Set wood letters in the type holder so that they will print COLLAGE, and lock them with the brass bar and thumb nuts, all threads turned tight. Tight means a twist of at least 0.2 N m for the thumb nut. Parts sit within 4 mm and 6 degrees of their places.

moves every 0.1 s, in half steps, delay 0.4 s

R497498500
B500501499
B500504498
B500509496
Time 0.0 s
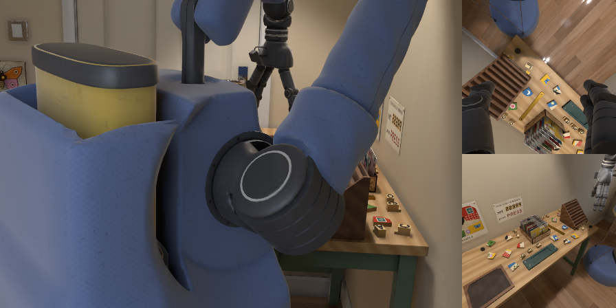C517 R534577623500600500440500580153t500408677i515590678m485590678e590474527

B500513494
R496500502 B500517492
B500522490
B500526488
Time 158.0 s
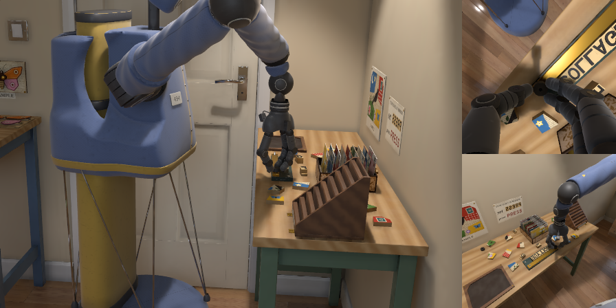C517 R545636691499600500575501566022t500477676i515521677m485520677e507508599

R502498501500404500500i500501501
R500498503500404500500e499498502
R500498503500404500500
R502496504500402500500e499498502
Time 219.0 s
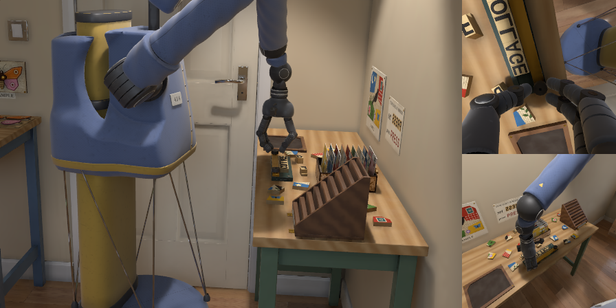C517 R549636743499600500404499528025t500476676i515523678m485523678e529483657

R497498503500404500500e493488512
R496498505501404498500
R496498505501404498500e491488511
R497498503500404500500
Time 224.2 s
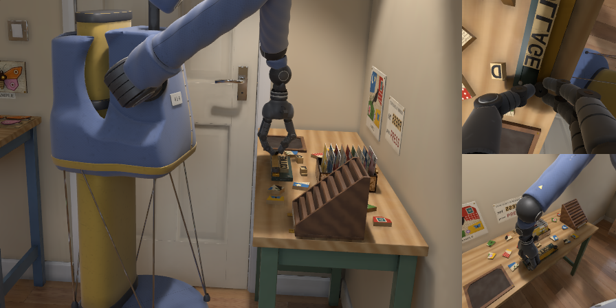C517 R549638743500600500401500489012t500482675i515516677m485516677e533490654

R497496500500566500500
R497496500500564500500
R497496500500564500500
R497496500499564502500t500523489i500483492m500481492
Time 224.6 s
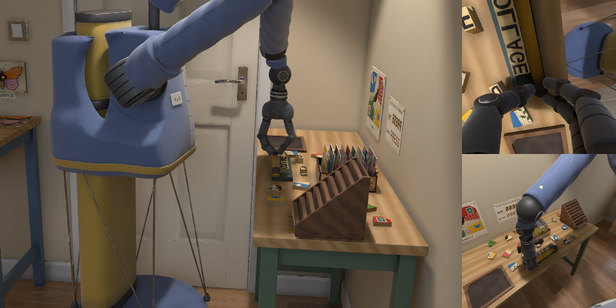C517 R549638743500600500407500537012t500482675i515516677m485516677e535493651

R497496500499566502500t500520491i500485494m500483493
R497496500498566499500t500523489i500482492m500481492
R496496502498566499500t500522490i500483493m500482492
R497496503500564500500t500520491i500484494m500482493
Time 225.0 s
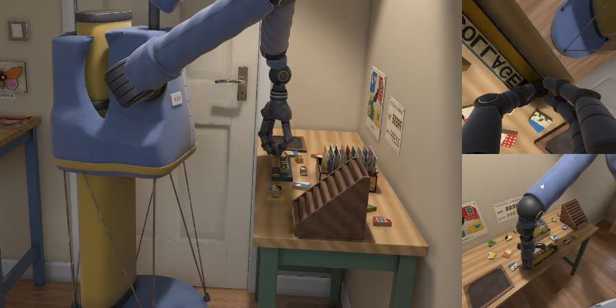C517 R549638743500600500435500576012t500482675i515516677m485516677e536497648

R497496503500564500500t500523489i500482492m500480491
R497496503500566500500t500527487i500479491m500477490
R497496503500566500500t500528486i500479490
R497496503500568500500
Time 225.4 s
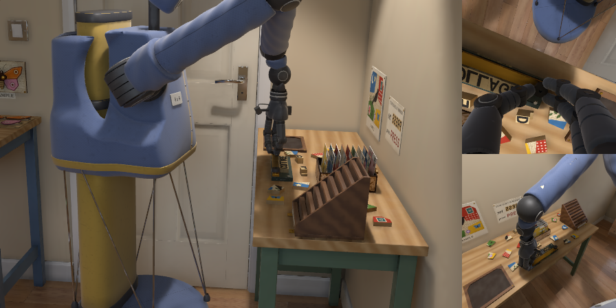C517 R548638742500600500478500598013t500482675i515516677m485517678e538500647

R497496503498566499500
R499498502500486500500
hold
hold
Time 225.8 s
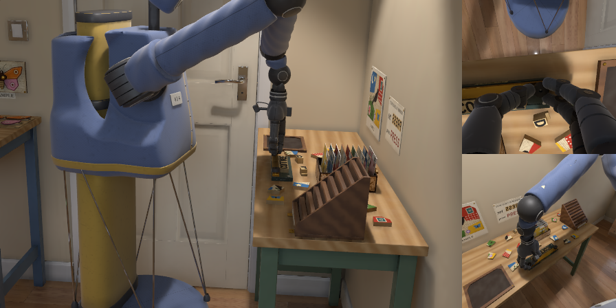C517 R548638742499600501526500596012t500482675i515515677m485517678e539504645

hold
hold
R497498503500504500500e496492502
R497498503500508500500e497494503
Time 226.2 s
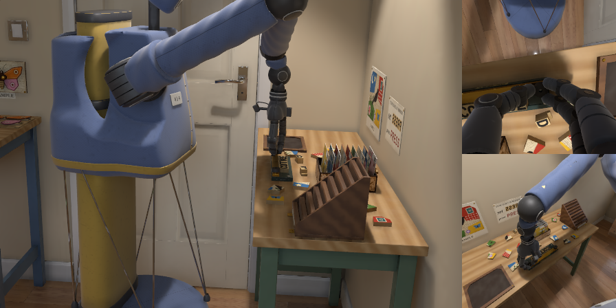C517 R548638742500600501526499596012t500482675i515516677m485516678e540506643

R497498503498510499500
R499498502500510500500
R499498502499510502500
R499498502499512502500
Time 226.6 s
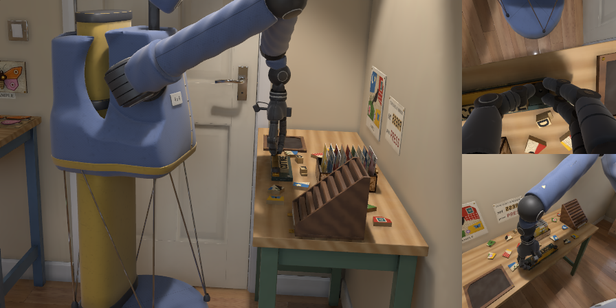C517 R548638742500600501529499596012t500482675i515516677m485516678e540505644

R497498503500512500500
R497498503500512500500
hold
hold
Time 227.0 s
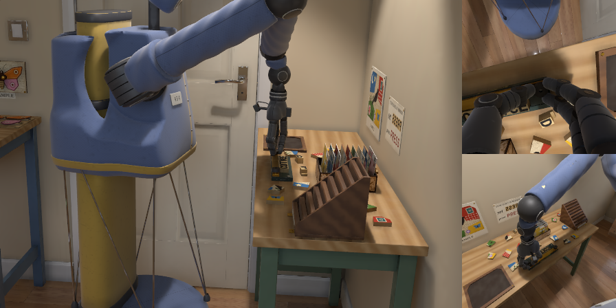C517 R548638742499600501536500593012t500482675i515516677m485516678e540505644

R499496502t500521491i500484494m500482493
R499494502t500507497i500495498m500494498
R499492502t500499500i500501500m500501500
R499486502t500498500i500502500m500502500
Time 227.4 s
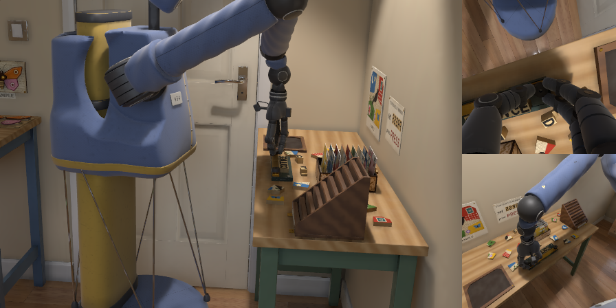C517 R548638742499600501541500591012t500482675i515516677m485517678e540505644

R499470502t500497500i500503500m500502500
R497452503t500496499i500503499m500503499
R492434504t500489500i500512500m500512499e465458489
R486420504t500490501m500511500e456450487
R478416505t500492501i500509501e455452486
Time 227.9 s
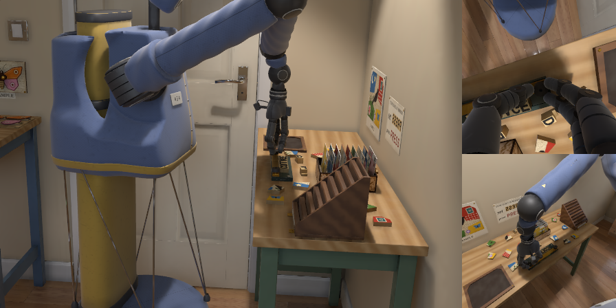C517 R548636742499600501542500591017t500480676i515518677m485520678e540505644

R473422504e457458486
R477442502
R485462503i500501500
R492480504i500501500
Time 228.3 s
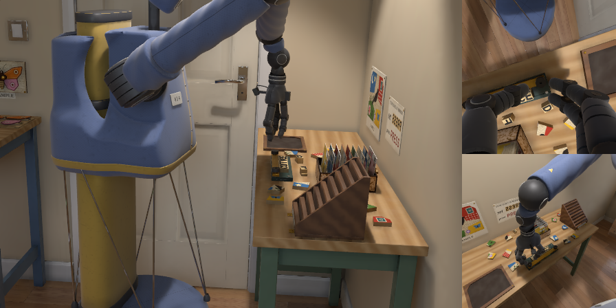C517 R546621743500600501542499591037t500470676i515528677m485529678e532496642

hold
hold
hold
hold
